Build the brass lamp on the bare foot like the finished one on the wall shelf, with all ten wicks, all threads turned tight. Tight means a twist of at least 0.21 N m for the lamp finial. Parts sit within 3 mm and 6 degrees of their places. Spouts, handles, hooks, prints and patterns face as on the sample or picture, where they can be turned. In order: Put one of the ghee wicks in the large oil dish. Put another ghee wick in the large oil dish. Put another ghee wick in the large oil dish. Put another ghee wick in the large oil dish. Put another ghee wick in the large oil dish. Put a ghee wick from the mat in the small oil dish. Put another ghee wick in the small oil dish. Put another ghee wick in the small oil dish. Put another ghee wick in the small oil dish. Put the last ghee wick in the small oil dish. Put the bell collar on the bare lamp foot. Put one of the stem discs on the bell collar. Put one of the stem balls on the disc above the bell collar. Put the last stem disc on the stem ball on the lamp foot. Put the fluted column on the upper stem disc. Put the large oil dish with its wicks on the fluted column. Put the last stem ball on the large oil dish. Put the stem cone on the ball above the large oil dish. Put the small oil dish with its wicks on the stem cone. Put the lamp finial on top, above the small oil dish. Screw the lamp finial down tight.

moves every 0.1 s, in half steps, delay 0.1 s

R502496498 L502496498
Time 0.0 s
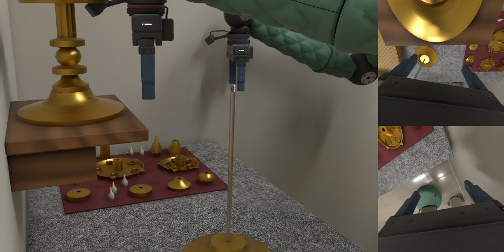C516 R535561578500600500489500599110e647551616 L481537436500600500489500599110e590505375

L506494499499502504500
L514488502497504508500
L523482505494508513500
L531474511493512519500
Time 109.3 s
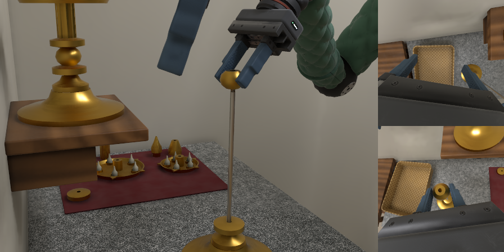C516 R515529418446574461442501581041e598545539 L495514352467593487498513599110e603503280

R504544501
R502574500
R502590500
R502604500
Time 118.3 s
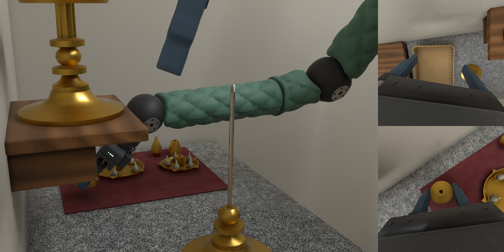C516 R440597480433575502502500600053e593546531 L495514352467593487498513599110e603503280

R597436475500482500500e545496557
R597438475500482500500
R599436476500482500500
R599436478500482500500
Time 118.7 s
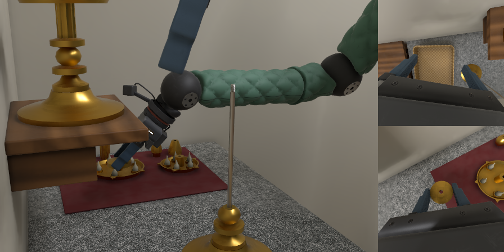C516 R460583475434575493490500599053e605545546 L495514352467593487498513599110e603504280

R601434476500480502500
R600436474500480500500
R595430466500480500500
R585424458498480500500e506476534
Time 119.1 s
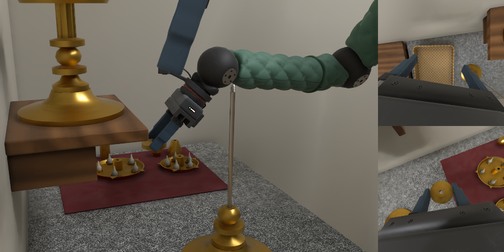C516 R481571471435574485477500597053e615541558 L495514352467593487498513599110e603504280

R567420447498480500500e485480519
R549414436500480500500e467486502
R534408424500480500500e447494482
R518408420500482500500e434496467
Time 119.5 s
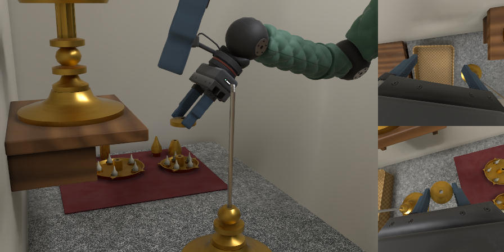C516 R495555460438574475463500593053e615537564 L495514352467593487498513599110e603504280

R511408416500482502500
R509408414500480502500
R513410415500480500500
R519416416500482500500
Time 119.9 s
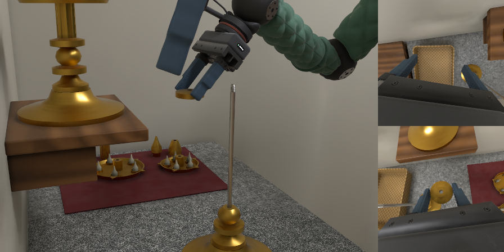C516 R498537444441574467451500587053e603536557 L495515352467593487498513599110e603503280

R538432415500486500500
R558456416500490500500
R567480432
R560494449
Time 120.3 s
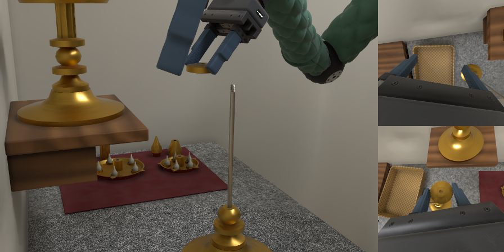C516 R505524427446575462443500582053e592538546 L495515352467593487498513599110e603503280

R548500467
R532500479
R517500490
hold
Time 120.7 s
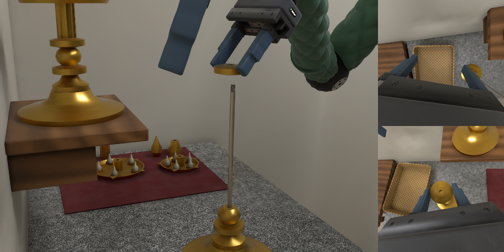C516 R515524418446575462442500582053e593541540 L495514352467593487498513599110e603503280

hold
hold
hold
hold
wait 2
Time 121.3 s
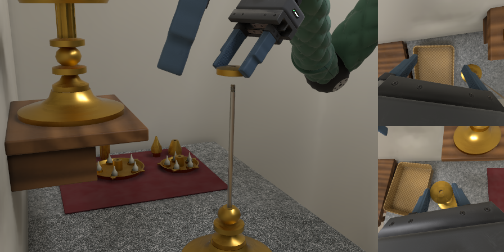C516 R515525418446575462442500582053e593542540 L495514352467593487498513599110e603503280

hold
R503498503
hold
R504496501
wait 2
R502500500
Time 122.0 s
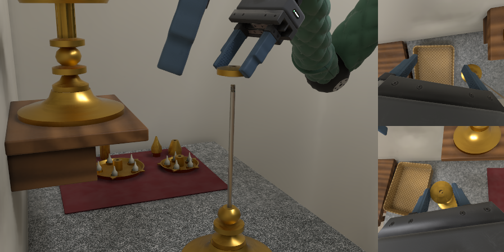C516 R515525418446575462442500582053e594542540 L495514352467593487498513599110e603503280

R502506500500500502500
R502508500
R502508500
R502508500
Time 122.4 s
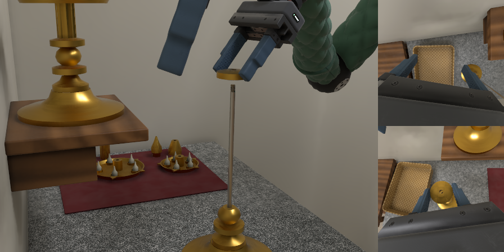C516 R515526418445574461442500582053e595542540 L495514352467593487498513599110e603503280

R502508500
R502506500
R504504501
R504504501
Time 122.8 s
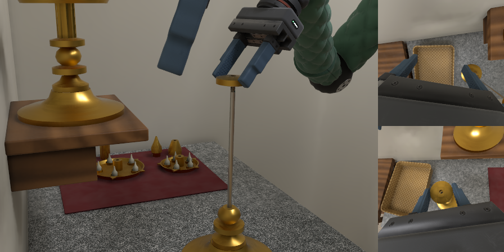C516 R515529418445574461442500582053e596542541 L495514352467593487498513599110e603503280

hold
hold
hold
R502514500
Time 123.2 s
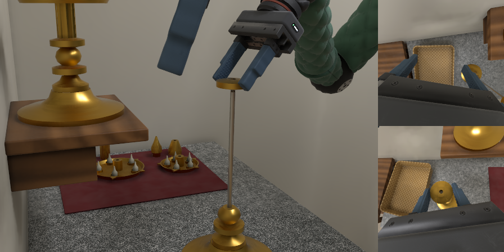C516 R515530418445574461442500582053e596543541 L495514352467593487498513599110e603503280

R502536499
R504562501
R504580501
R502594500
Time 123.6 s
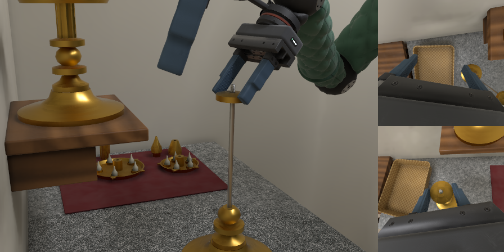C516 R515537418445574462442500582053e600544542 L495514352467593487498513599110e603503280

R502602499
R504600501
R504598501
R502592500
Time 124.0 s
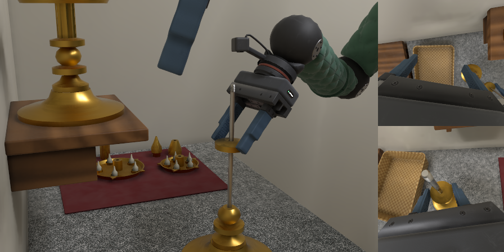C516 R515558418445574461442500582053e609547544 L495514352467593487498513599110e603503280

R504584499e518510494
R504564501
R504546501
R502534500
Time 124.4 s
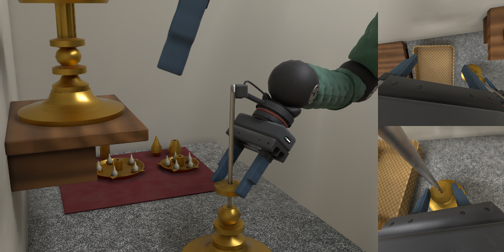C516 R515576418445574461442500582053e615550544 L495514352467593487498513599110e603503280

R502520500
R502508500
hold
hold
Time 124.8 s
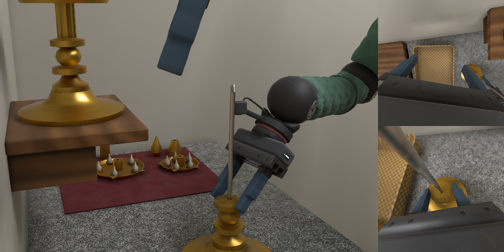C516 R515582418445574461442500582053e617550543 L495514352467593487498513599110e603503280

R502496500
hold
R502496500500500500513
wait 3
R509490504
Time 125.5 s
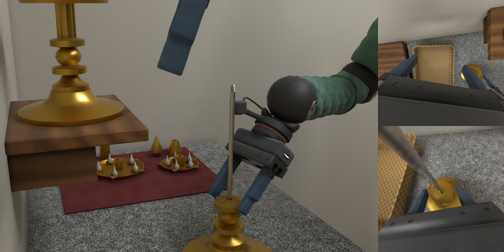C516 R515581418445574461442500582066e617550543 L495514352467593487498513599110e603503280

R519476513
R532456527
R544436540500502500500
R532436560500506500500
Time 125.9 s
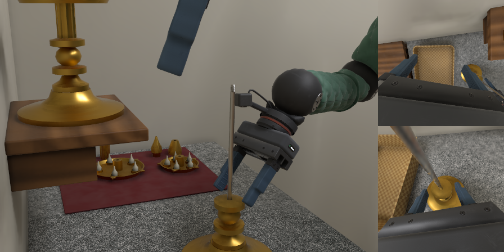C516 R518577421445574462442500582066e618549546 L495515352467593487498513599110e603503280

R500456582500512500500
R464486594500518500500
R442504597500520500500e499476537
R433516592500522500500e495480528
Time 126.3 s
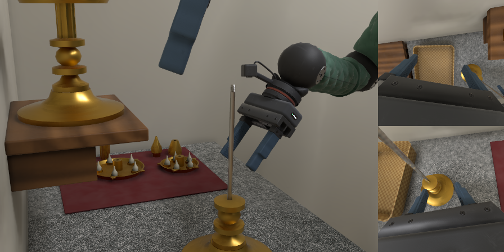C516 R519568436442574466449500586066e622544557 L495514352467593487498513599110e603503280

R431518592500522502500
R431518594500522502500
R433516592500522500500
R434514591500522500500
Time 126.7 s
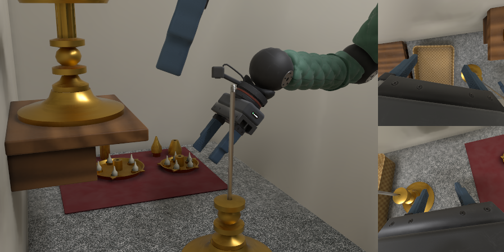C516 R504572455438574474462500593066e623540564 L495515352467593487498513599110e603503280

R434514591502522500500
R436516591502522500500
R433516592500522500500e479494501
R434516591500520500500e475494500
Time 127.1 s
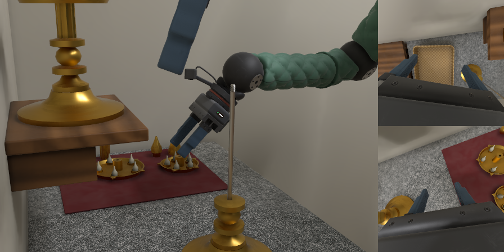C516 R490576475435574485477500597066e622538566 L495514352467593487498513599110e603503280

R433514592502522500500e475496494
R436516589502522500500e474500487
R436514589500522502500e470500486
R436514589500522502500
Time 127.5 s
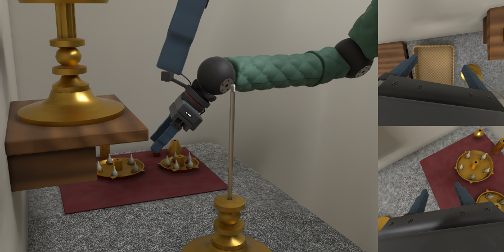C516 R476580494433574495492500600066e619536566 L495514352467593487498513599110e603503280

R435514593502522500500
R436516591502520500500
R436514591500520500500
R436514591500522500500
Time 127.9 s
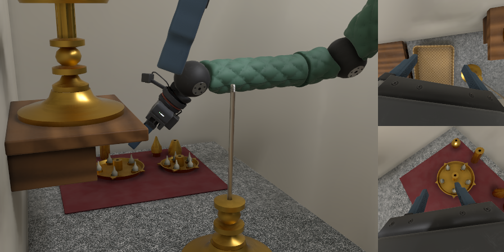C516 R462584513433574505507500600066e613536564 L495514352467593487498513599110e603504280

R436514589500522500500
R436516589502522500500
R439514588502522500500e438492468
R445512579500520500500
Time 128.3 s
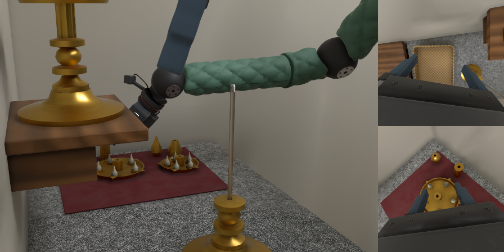C516 R448589533435574515523500597066e605536560 L495514352467593487498513599110e603504280

R451508570500516500500
R464506553502512500500
R480500532501508502500
R489498518500506502500
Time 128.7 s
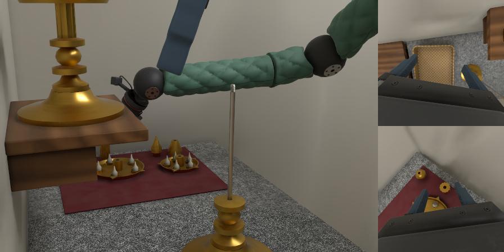C516 R437592547437575523534500594066e596533556 L495514352467593487498513599110e603503280

hold
hold
R502496499
hold
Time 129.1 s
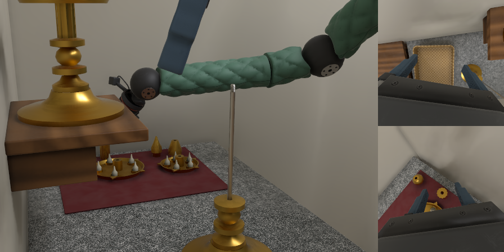C516 R435592550437574524536501593066e595533555 L495514352467593487498513599110e603503280

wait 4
R503492497
hold
hold
hold
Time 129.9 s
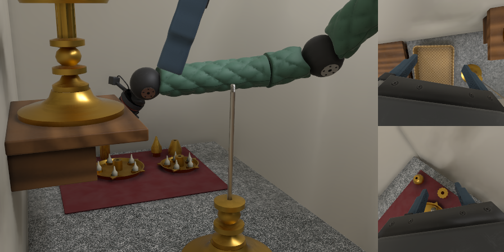C516 R435592549437574524536501593066e595533555 L495514352467593487498513599110e603503280

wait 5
R502512499502500500475
R502530499
R502544499
R500540500500500500500
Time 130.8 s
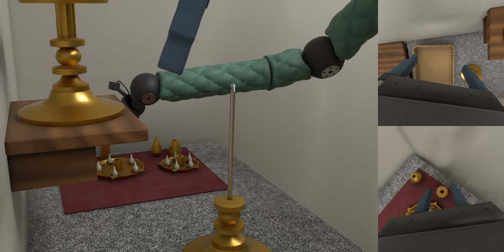C516 R435596549437574524536500593040e594534554 L495514352467593487498513599110e603503280

R502534500
R502522499
R504510499
hold
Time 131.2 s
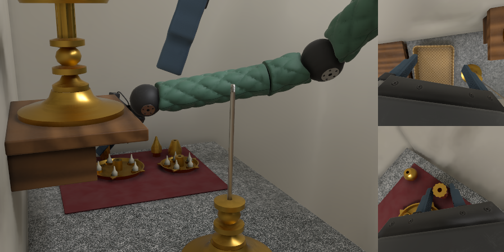C516 R435604549438574524536500593041e593536550 L495514352467593487498513599110e603503280

hold
hold
R502496499500500500460
hold
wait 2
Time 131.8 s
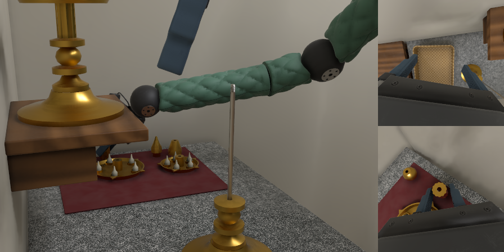C516 R435604549438574524536500593040e593536550 L495514352467593487498513599110e603503280

hold
hold
R502492499
R506476493500498500500
R510456484500496500500
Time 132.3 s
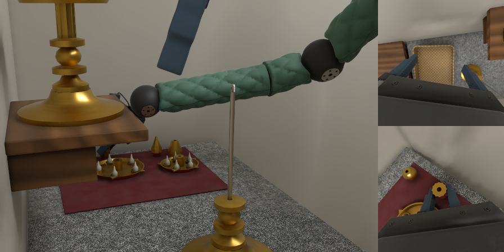C516 R435604549438574524536500593028e593536550 L495514352467593487498513599110e603503280

R523438465500492500500
R536432441500488500500e518494525
R548434425500484500500
R550436418500480502500
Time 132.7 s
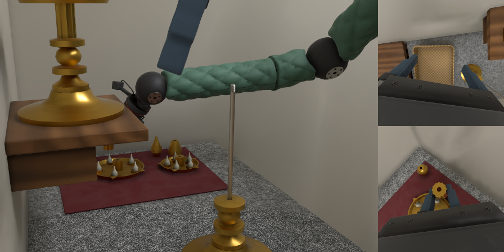C516 R440592541436574520530500595028e598535556 L495514352467593487498513599110e603504280

R551442414500480502500
R551442412500480500500
R551442412500480500500
R553444414500480500500
